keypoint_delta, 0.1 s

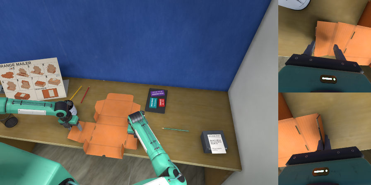R -43 1074 558, 3 100 -1, 99 -3 -15, 2. L -449 1053 619, 10 99 -2, 98 -10 -15, 65. Base. Camera 1094, -3 76 65, 100 4 0

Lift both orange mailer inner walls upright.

R495500500501499501492500503 L510476498519487496532503495 B500500500
